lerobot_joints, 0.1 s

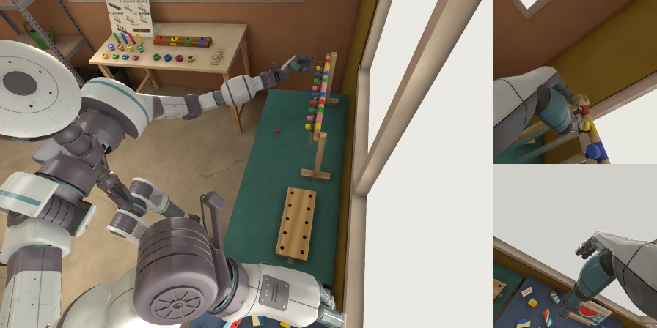R joints 112 49 -66 95 -105 96 -138, 709 -264 745, 0 0 -100, 100 0 0, 119, tips 21 -14 152, 30 130 154, 6 130 155. L joints 10 43 26 74 -15 -9 142, 639 906 328, 100 1 1, 1 -100 0, 18, tips 21 -31 153, 23 -84 155, 9 -54 92. Torso joints 560. Base. Camera 717 -314 1253, -24 50 -83, 96 25 -13
{"right_j1.pos": 111.9, "right_j2.pos": 49.2, "right_j3.pos": -66.3, "right_j4.pos": 94.9, "right_j5.pos": -105.0, "right_j6.pos": 96.1, "right_j7.pos": -138.4, "right_grip.pos": 100, "right_thumb_x.pos": 21.3, "right_thumb_y.pos": -13.6, "right_thumb_z.pos": 151.9, "right_index_x.pos": 30.0, "right_index_y.pos": 129.6, "right_index_z.pos": 153.6, "right_middle_x.pos": 5.7, "right_middle_y.pos": 130.3, "right_middle_z.pos": 154.5, "left_j1.pos": 9.7, "left_j2.pos": 42.5, "left_j3.pos": 26.4, "left_j4.pos": 73.9, "left_j5.pos": -15.1, "left_j6.pos": -9.0, "left_j7.pos": 142.0, "left_grip.pos": 15, "left_thumb_x.pos": 21.5, "left_thumb_y.pos": -30.8, "left_thumb_z.pos": 152.8, "left_index_x.pos": 22.9, "left_index_y.pos": -84.4, "left_index_z.pos": 154.6, "left_middle_x.pos": 8.9, "left_middle_y.pos": -53.8, "left_middle_z.pos": 92.2, "t1.pos": 560.3, "forward.pos": 0.0, "left.pos": 0.0, "turn_left.pos": 0.0}

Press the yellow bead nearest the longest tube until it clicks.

{"right_j1.pos": 111.7, "right_j2.pos": 48.7, "right_j3.pos": -66.5, "right_j4.pos": 94.2, "right_j5.pos": -105.2, "right_j6.pos": 95.9, "right_j7.pos": -138.6, "right_grip.pos": 100, "right_thumb_x.pos": 21.2, "right_thumb_y.pos": -13.5, "right_thumb_z.pos": 151.9, "right_index_x.pos": 30.0, "right_index_y.pos": 129.5, "right_index_z.pos": 153.6, "right_middle_x.pos": 5.7, "right_middle_y.pos": 130.2, "right_middle_z.pos": 154.5, "left_j1.pos": 12.8, "left_j2.pos": 42.4, "left_j3.pos": 24.7, "left_j4.pos": 71.4, "left_j5.pos": -15.8, "left_j6.pos": -8.6, "left_j7.pos": 141.0, "left_grip.pos": 14, "left_thumb_x.pos": 21.2, "left_thumb_y.pos": -32.9, "left_thumb_z.pos": 152.8, "left_index_x.pos": 23.0, "left_index_y.pos": -83.6, "left_index_z.pos": 154.5, "left_middle_x.pos": 8.9, "left_middle_y.pos": -53.6, "left_middle_z.pos": 92.3, "t1.pos": 560.5, "forward.pos": -0.4, "left.pos": -0.1, "turn_left.pos": 0.0}
